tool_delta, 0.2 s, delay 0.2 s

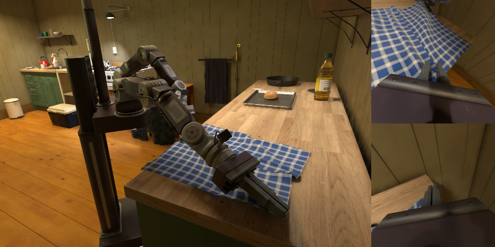R 179 336 363, 62 34 -70, -75 -1 -66, 2. L -20 368 823, 11 59 -80, -99 0 -13, 20. Camera 1297, -2 35 94, 100 5 0

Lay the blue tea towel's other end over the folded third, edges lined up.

R500500501500500500501 L505500496500500500510
